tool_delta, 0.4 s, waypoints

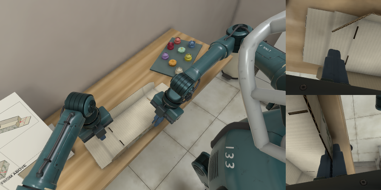R -5 628 325, -43 89 -16, 65 18 -74, 1. L -200 583 256, -1 100 0, 75 1 66, 0. Base. Camera 1477, -7 80 59, 100 9 0

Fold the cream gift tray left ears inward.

R501500499500500500499 L414491499500500500500 B501500500
